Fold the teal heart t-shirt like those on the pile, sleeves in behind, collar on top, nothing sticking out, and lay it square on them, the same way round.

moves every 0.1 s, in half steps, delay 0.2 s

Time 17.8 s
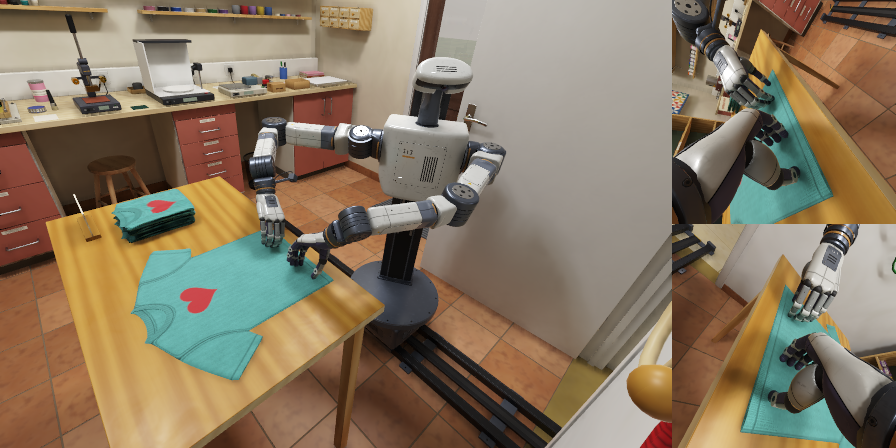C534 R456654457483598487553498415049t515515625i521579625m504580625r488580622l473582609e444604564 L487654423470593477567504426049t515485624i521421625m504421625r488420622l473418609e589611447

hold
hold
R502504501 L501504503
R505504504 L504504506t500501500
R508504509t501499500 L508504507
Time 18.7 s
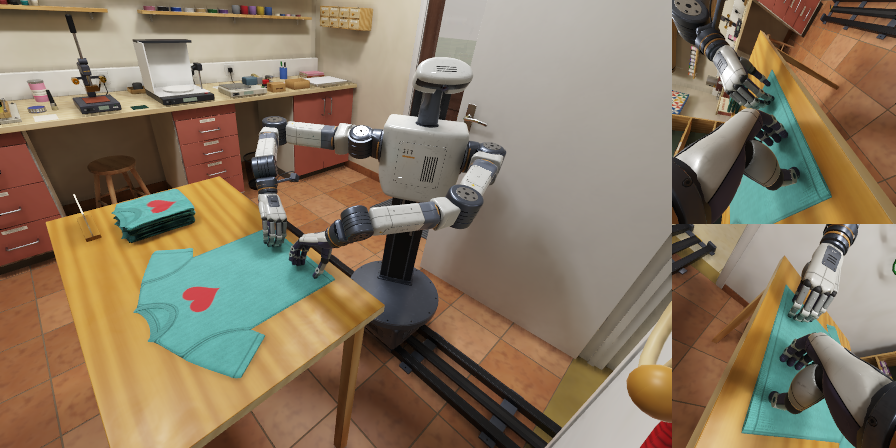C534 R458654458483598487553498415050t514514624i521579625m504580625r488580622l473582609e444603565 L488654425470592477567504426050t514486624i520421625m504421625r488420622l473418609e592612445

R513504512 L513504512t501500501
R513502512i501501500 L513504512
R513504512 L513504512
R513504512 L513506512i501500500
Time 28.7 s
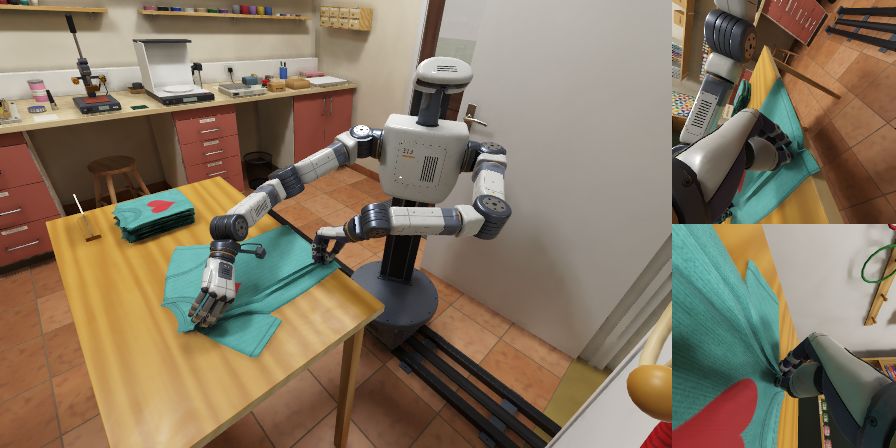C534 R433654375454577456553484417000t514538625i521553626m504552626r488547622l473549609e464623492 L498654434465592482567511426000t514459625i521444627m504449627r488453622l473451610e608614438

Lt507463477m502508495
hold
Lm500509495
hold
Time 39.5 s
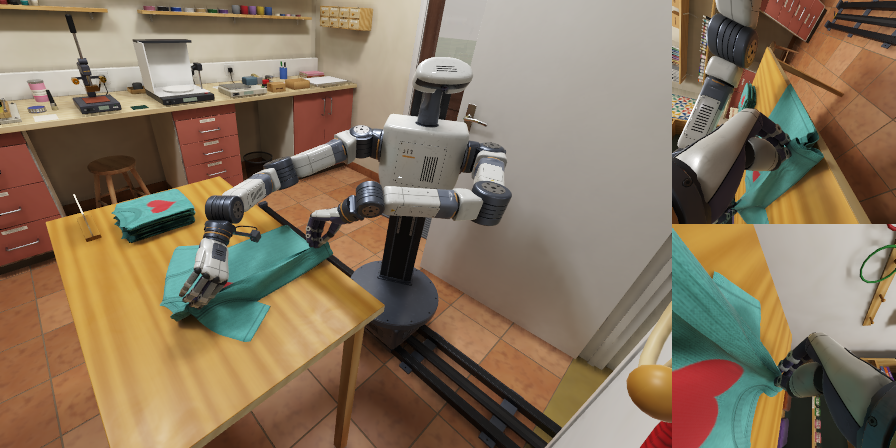C534 R428643380449576459553490416000t514538625i521553626m504553626r488547622l473549609e460616496 L494643439465591477567507426000t514454623i523444627m506454624r488453622l473451609e605603438

R484478516503500505500 L486478519501500503500
R484476518503500505500 L484476518501500503500
R481474519503500505500 L484474518501500504500
R481472519504500506500 L483472522
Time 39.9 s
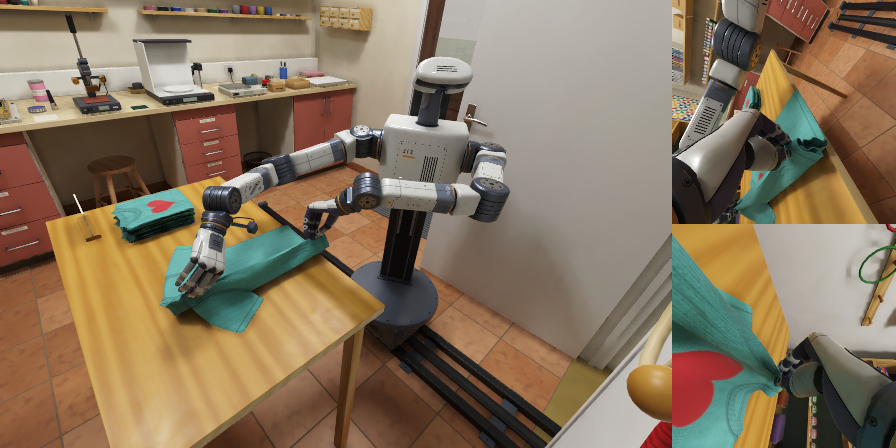C534 R425638383447575460553493415000t514538625i521553626m504552626r488547622l473549609e458615498 L491638442464591478567508426000t514454623i523444627m506454624r488453622l473451609e603601439

R481470521504500506500 L482470524499500504500
R481470521503500505500 L480470523499498504500
R478470522503500505500 L479470521501498504500e485482508
R478470522503500505500 L478470522503500505500e482480509
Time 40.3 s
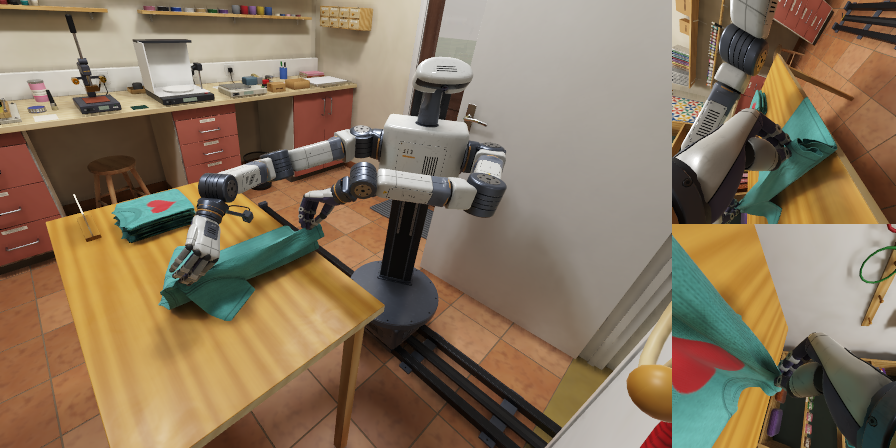C534 R422633387444574462553497415000t514538625i521553626m504552626r488547622l473549609e456612501 L488633446462590477567510426000t514454623i523444627m506454624r488453622l473451609e601599440

R481472521503500505500 L480472523503500505500e487482508
R481472521502500507500 L480472523502500507500e491476508
R480470523502500507500 L480472523e486470510
R480474523503500505500 L481474521501500504500e488474511
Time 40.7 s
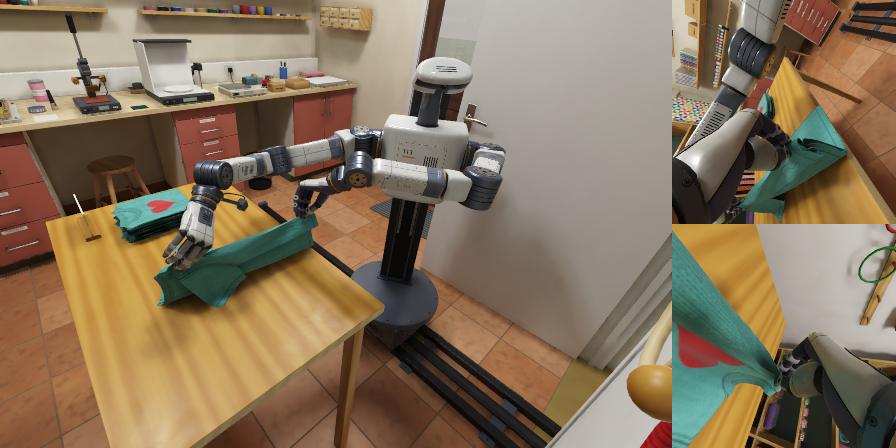C534 R417626392441572464553501415000t514538625i521553626m504552626r488547622l473549609e454609504 L483626452459588478567513427000t514454623i523444627m506454624r488453622l473451609e598595442

R481474521501500504500 L481474519501498504500e484484510
R481476519501500504500 L484476518501500504500e487490508
R484478516501500504500 L483478520501500504500
R484482516503500503500 L484480518501500504500
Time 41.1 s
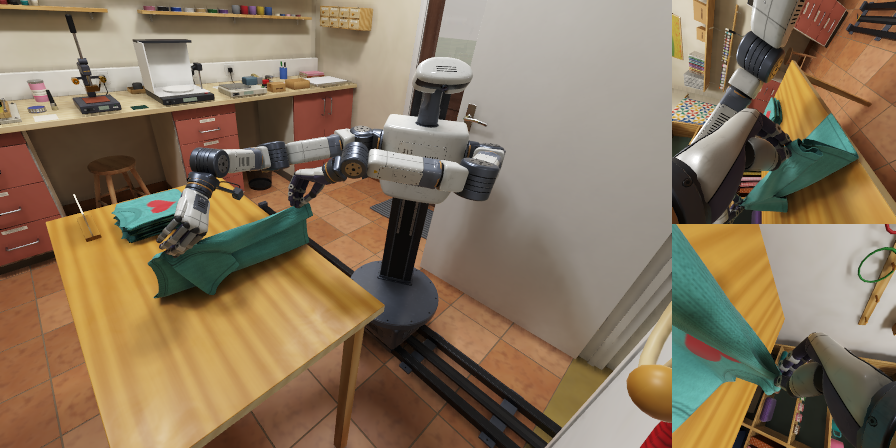C534 R413620397438570464553504416000t514538625i521553626m504552626r488547622l473549609e452607507 L478620456456587479567516427000t514454623i523444627m506454624r488453622l473451609e595590444

R487484515503500503500 L487482515501500504500
R488486513 L490486512501500503500
R493492508499500502500 L494492506
hold
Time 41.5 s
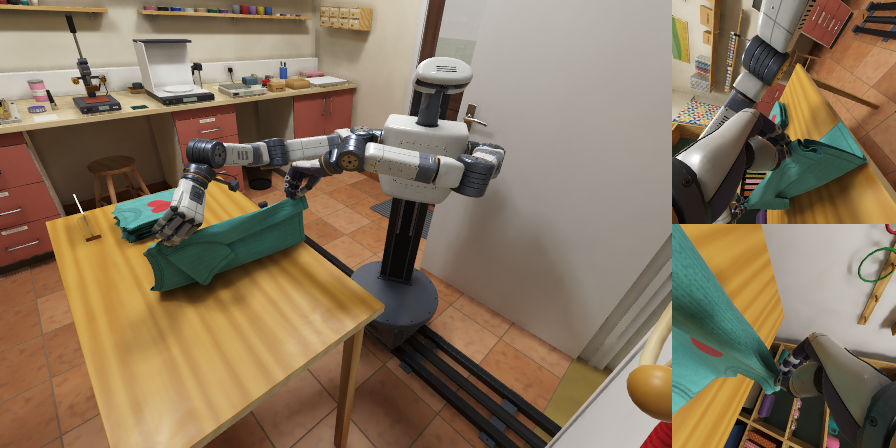C534 R410616401437569465553507416000t514538625i521553626m504552626r488547622l473549609e451605509 L475616460453586479566518427000t514454623i523443627m506454624r488453622l473451609e593588446

hold
R501500498
hold
hold
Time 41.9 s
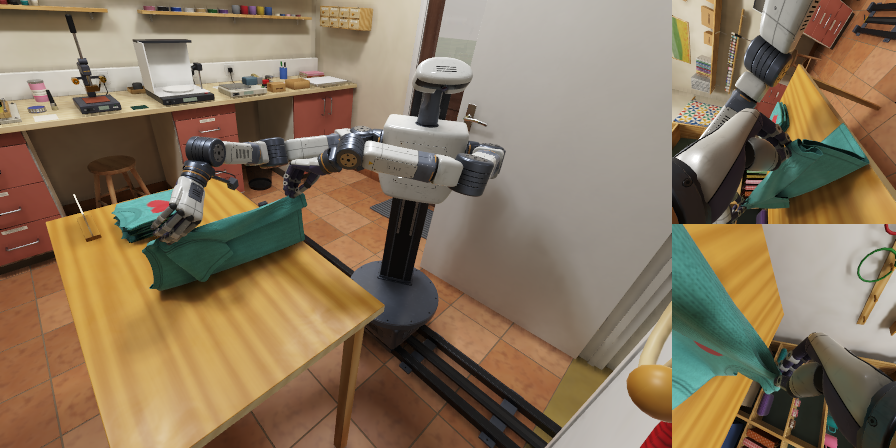C534 R409616401436569465553507416000t514538625i521553626m504552626r488547622l473549609e450605510 L475615461453586480566519427000t514454623i523443627m506454624r488453622l473451609e592588447

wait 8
R504504495502500501500 L506504496502500501500
R510508488504500501500 L511508491504500501500
R513510485504500501500 L513510485505500504500
R513512485503500503500 L513510485505500504500
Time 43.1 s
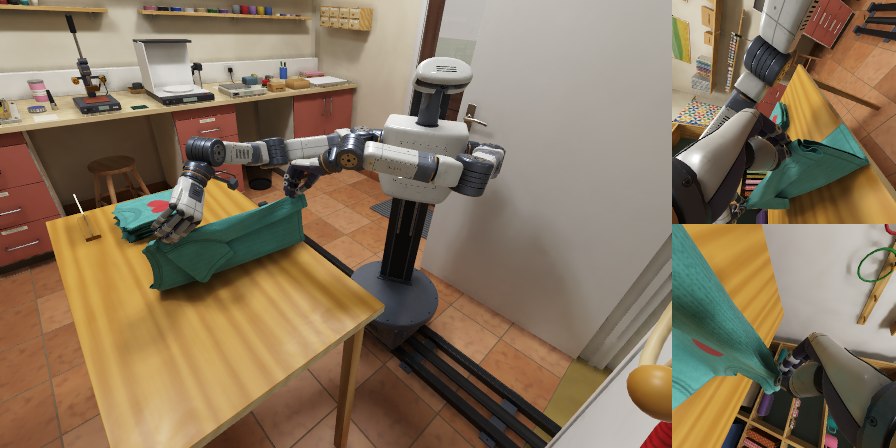C534 R409616401436569465553507416000t514538625i521553626m504552626r488547622l473549609e451605509 L475616460453586480566519427000t514454623i523443627m506454624r488453622l473451609e592588446

R513512485505502504500 L513514485506500502500
R516514484506500502500 L513514485504500501500
R516516484506500502500 L516516484504500501500e518512489
R513518485506500502500 L516518482506502502500e520508490
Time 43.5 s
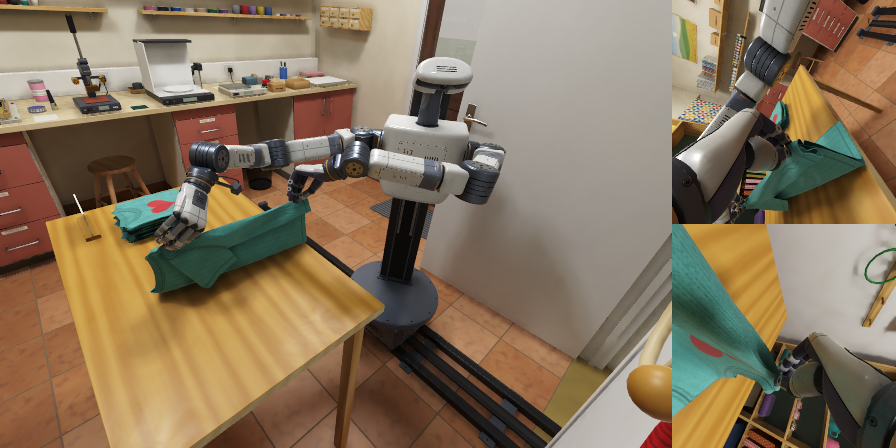C534 R412618398435569468553511416000t514538625i521553626m504552626r488547622l473549609e452605506 L478618457451586483566523428000t514454623i523443627m506454624r488453622l473451609e596592443

R516518484504500501500 L516520484506502502500e518504491
R516520484504500501500 L514520483506500502500
R516522482506502502500 L516522484506500502500
R514522481506502502500 L516524482506500502500
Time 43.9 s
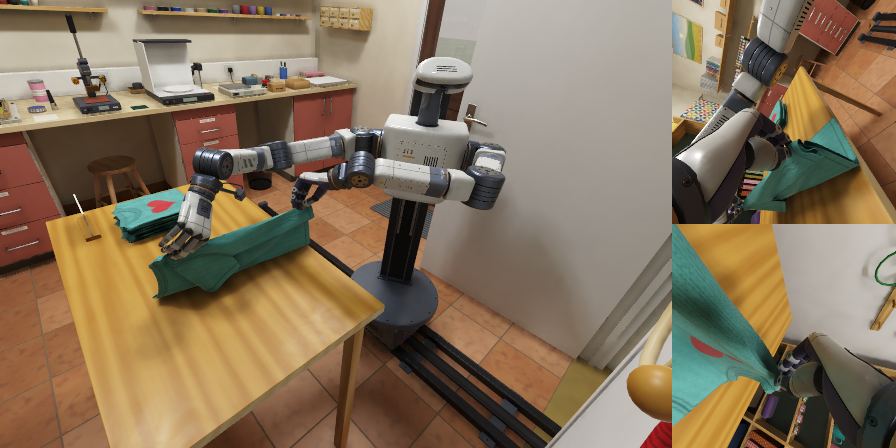C534 R415622394434569470553514416000t514538625i521553626m504552626r488547622l473549609e454605502 L481622454450586487565527429000t514454623i523443627m506454624r488453622l473451609e600594441

R516524482506500502500 L517524480506500502500
R516524484506500502500 L516524484506502502500
R516524484506500502500 L516524484506502502500
R516524482505500504500 L516524482506500502500
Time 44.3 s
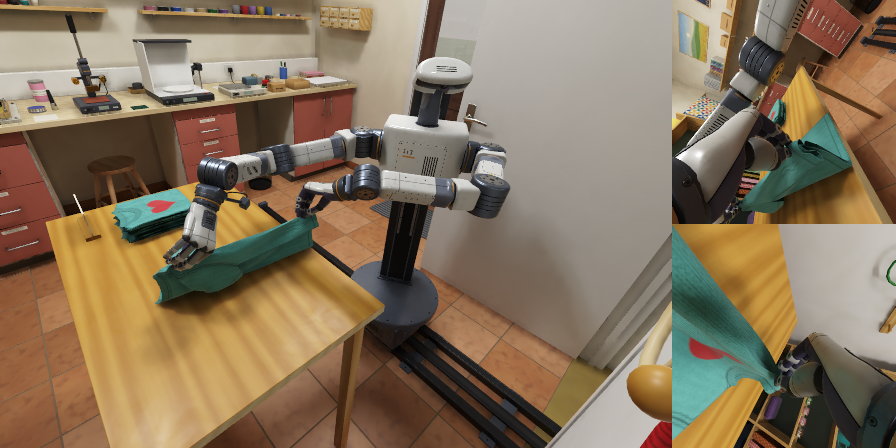C534 R418627391433570474552518417000t514538625i521553626m504552626r488547622l473549609e457606498 L484627450449585490564530430000t514454623i523443627m506454624r488453622l473451609e603599439

R516526482 L516524482505500504500
R516526482504500501500 L516526484505500504500
R514526483506500502500 L516528482505500504500
R516524482505500504500 L516526482506500502500
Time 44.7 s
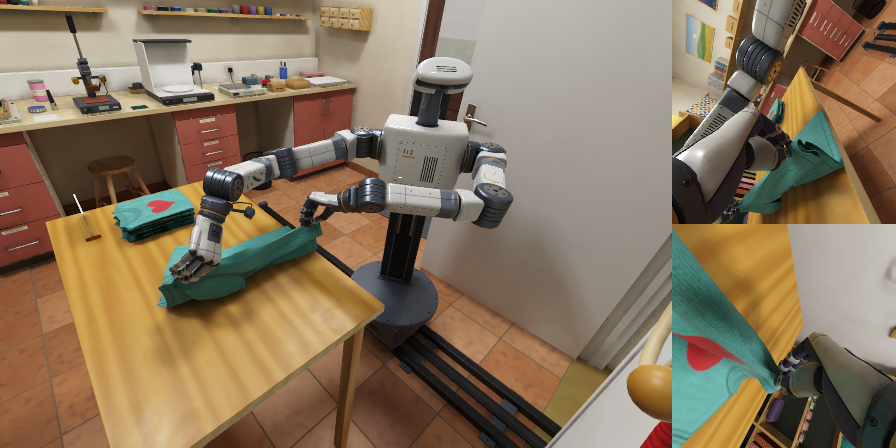C534 R422632387432569476552522417000t514538625i521553626m504552626r488547622l473549609e460607494 L487632447447585494563534431000t514454623i523443627m506454624r488453622l473451609e607606438

R518524483505502504500 L517524480504502501500
R518524483 L516524484504502501500
R516524482504500501500 L516524482504500501500
R516524482504500501500 L516524482503500503500
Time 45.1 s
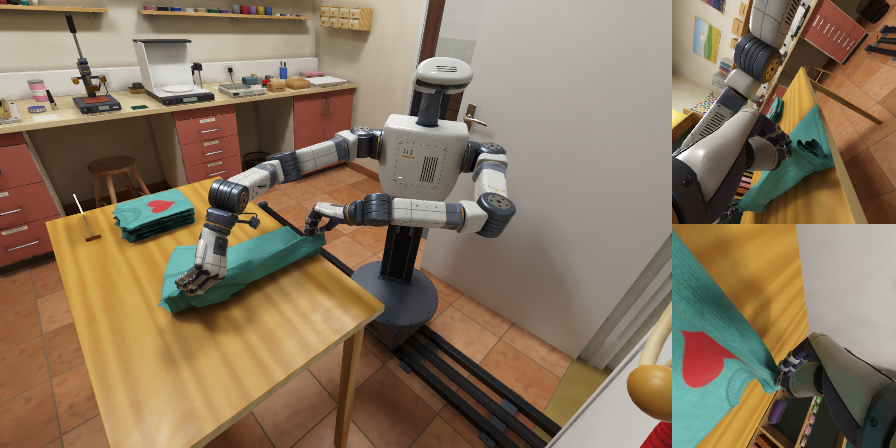C534 R425638383431569479551526418000t514538625i521553626m504552626r488547622l473549609e464608489 L491637443446584497562538432000t514454623i523443627m506454624r488453622l473451609e610613437

R516522482506500502500 L516522482505500504500
R516522484 L516522482
R516520482503500503500 L516522484504500501500
R516522484 L516522484504500501500
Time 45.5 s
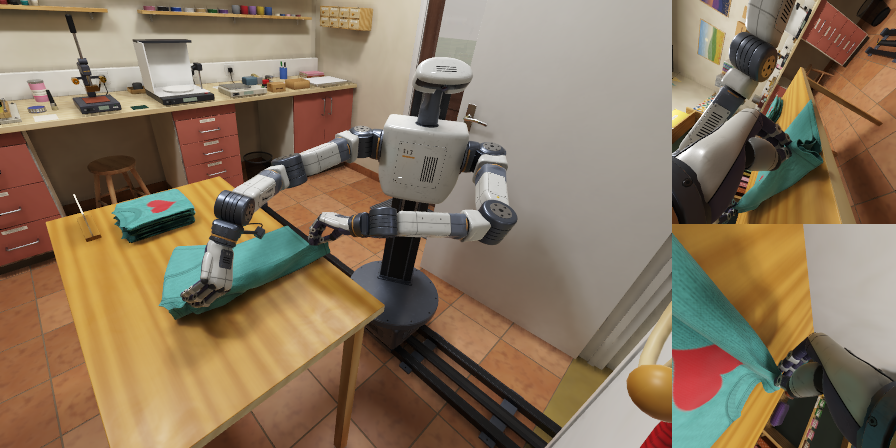C534 R428643380430569481550529419000t514538625i521553626m504552626r488547622l473549609e469609485 L494642439444583500561541433000t514454623i523443627m506454624r488453622l473451609e613618437

R516520484503500503500 L516520484503500503500
R515520486 L516518484
R513518485501500503500 L513518485501500503500
R512518487501500503500 L512518487
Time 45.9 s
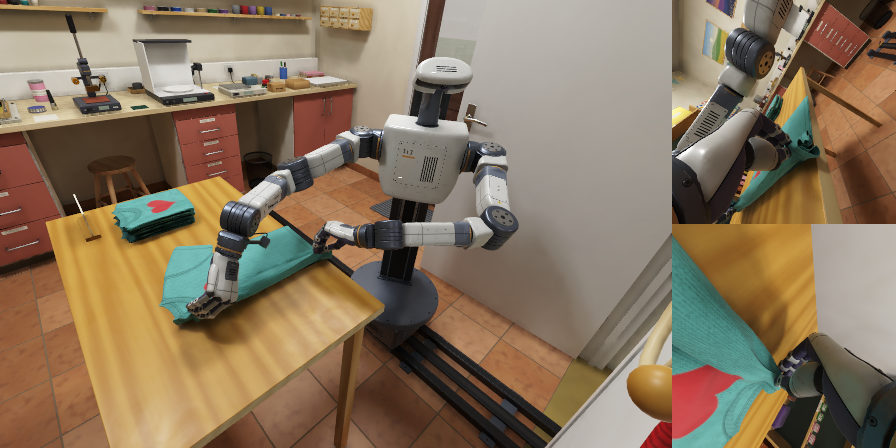C534 R432647376429568483550532419000t514538625i521553626m504552626r488547622l473549609e474609480 L497647436443582502561544434000t514454623i523443627m506454624r488453622l473451609e615623437

R512516487 L512518487
R511516487 L512516487
R510514488 L510516488
R509512490 L507512490
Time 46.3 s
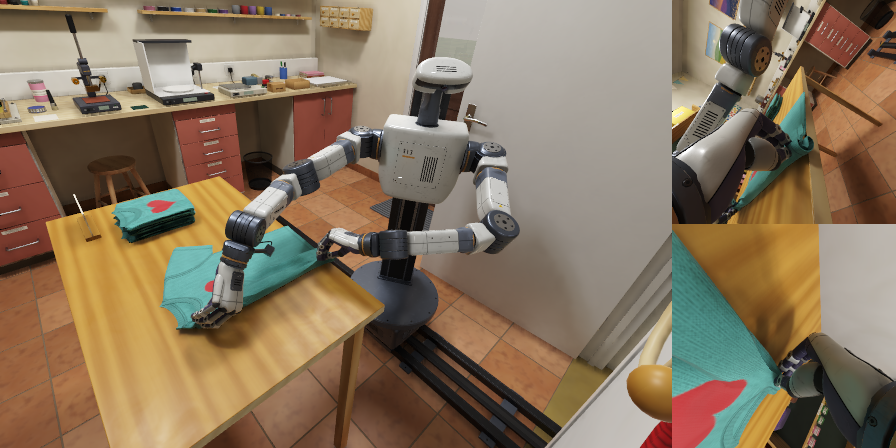C534 R434651373428567484549534420000t514538625i521553626m504552626r488547622l473549609e479610476 L500651433442581503560545434000t514454623i523443627m506454624r488453622l473451609e617626438

R506508496 L506508496
hold
Rt506542477i498476488m501487493 L500502500
Rt505535483i498480491m501489494 Le499494497
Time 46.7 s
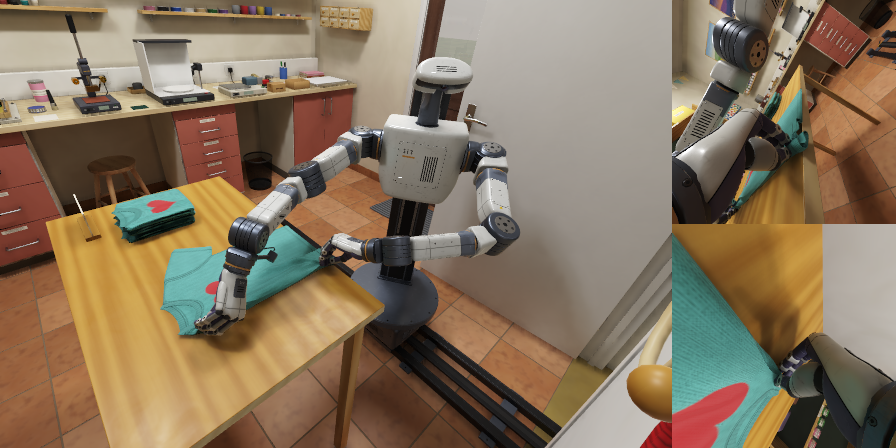C534 R436653371428567483549533420000t514538625i521553626m504552626r488547622l473549609e483610474 L502653431442581503560545434000t514454623i523443627m506454624r488453622l473451609e618628438

Rt503527489i499484494m501491496
Rt503525490i499486494m500492496
Rt503529488i497484493m500490495
Rt503533486i496484493m500489495
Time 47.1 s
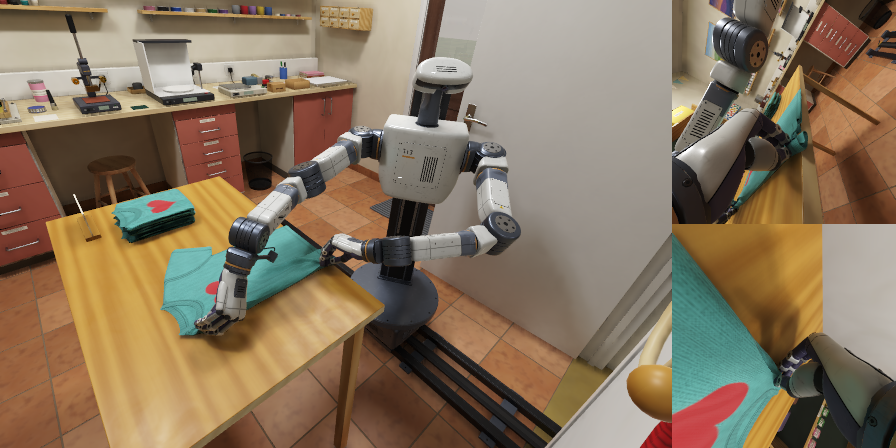C534 R436653371428567483549533420000t515538625i523552626m505553626r488547622l473549609e483610474 L502653431442581503560545434000t514454623i523443627m506454624r488453622l473451609e619627438

Rt502527490i497488495m501491496
R501500498t503524491i499490496m500494496r500502500l499502500 Lt506468481i497524489m499507496r500498500l499498500
R503498497t503507497i502503500m500506499r500508500l497511502 L501498498t503490494i498508496m498493500r499492500l497488502
R506498496t501486499i501518501m500523501r499525501l498524501 L503498497t501518501i499486499m499474502r499475501l498475501
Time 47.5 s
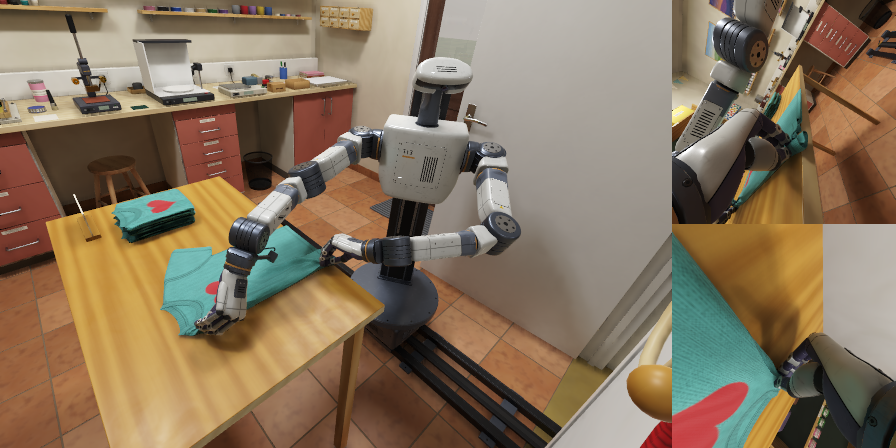C534 R436654371428567484549533420000t513537626i519551626m504552626r488547622l473549609e483610474 L502653431442581503560545434000t514454623i523443627m506454624r488453622l473451609e619627438

R503496497t501476499i501522500m501525500r499527500l500526500 L504496495t502530503i499480499m499467503r499473500l500474500
R503496497t500474499i500525498m501518499r501519499l501517499 L504496495t501537502i499479498m500477501r501481499
R503500497t500486499i499522497m500508498r501510499l501510499 L504496495t500522500i500488499m501488499r501490499l502491499
R506502496t500496500i499517498r501505500l501506499 L504502493t501517499r501494500l501495499
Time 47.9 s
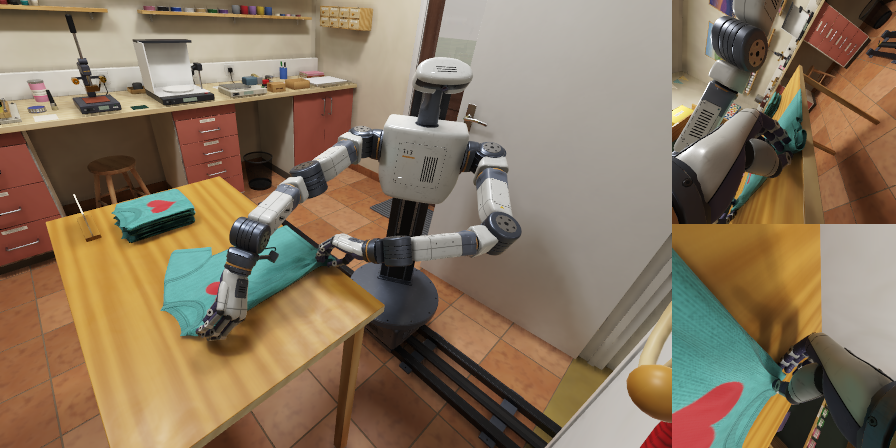C534 R437653371428567483549533420025t515527625i522564626m504571627r487569623l470571611e484609473 L502653430442581503560545434019t515467624i521432626m503432626r486431623l470429611e619627437

R506502494i499512499 L504504493t502513500i500500501
R506500496t500501500i500508500r500502500 L504504493t502513500i500501500
R506500496t500501500 L506502494
R503500497i501502501 L504504493t502510501
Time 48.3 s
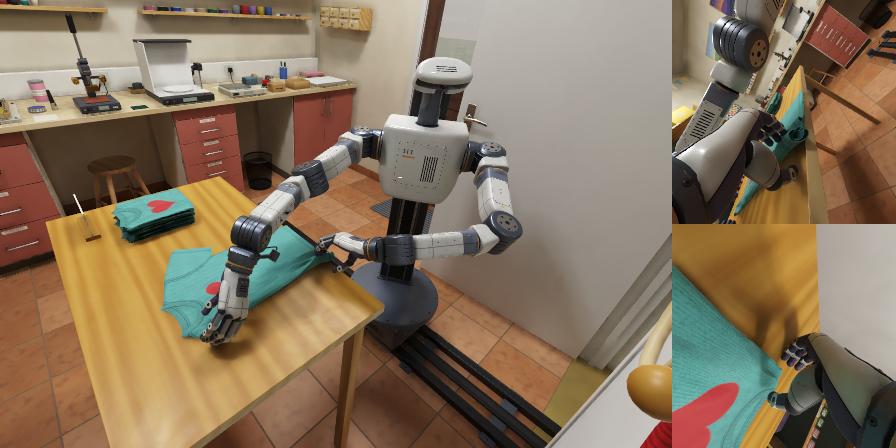C534 R438652370428567483549533420053t515513624i520583623m504579625r488579622l472582610e486609472 L503651429442581503560545434048t514483623i521420625m504421625r488420622l472419610e619626437

R504500495i501500501 L504504493t503508501
R504498495i502498501 L504504493
R506498496i502497501 L506504494t503506501
R505496497499500497500i501497501 L504500493501500498500t502505501
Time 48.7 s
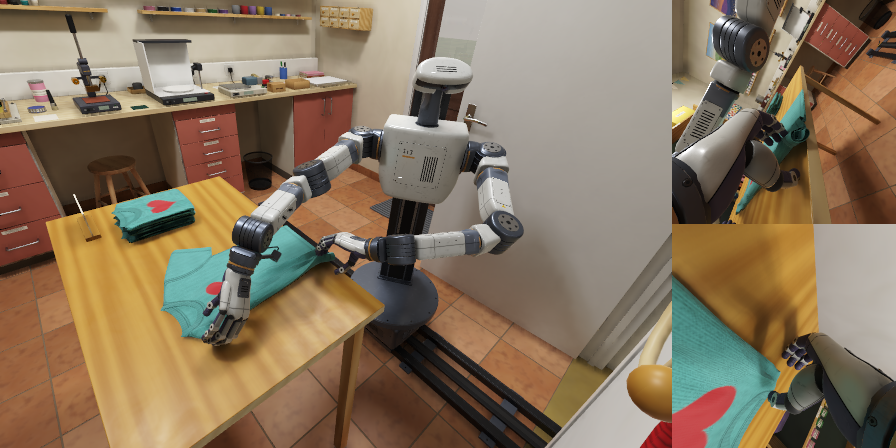C534 R439651370428567483549533420053t515514624i520586624m504579625r488580622l472582609e487608471 L504651429442581503560545434053t514488624i521421625m504420625r488420622l472419609e620626437

R500490500497500497500i500496501 L503496497497500495500t502504501
R499486502494500494500i499496500 L500490500494500494500
R499482502490500491500 L500484500490500493500t501500500
R499480502488500490500 L500478500490500491500t499495499
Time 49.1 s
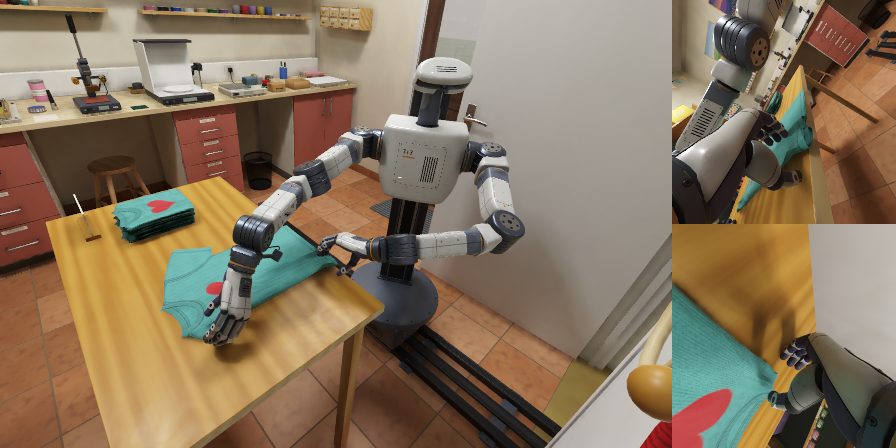C534 R440650369429568483550532419051t515514624i522582625m504579625r488580622l472582609e486608472 L505650428443582502561543433056t516492625i521421625m504420625r488420622l472419609e620625437

R502478501488500490500e466496521 L500476500489500488500t498494499
R501480503489500488500e470500522 L500478500489500488500
R501478503489500488500e474504521 L500478500488500490500t499497500
R501482503490500491500e478504516 L500482500490500491500
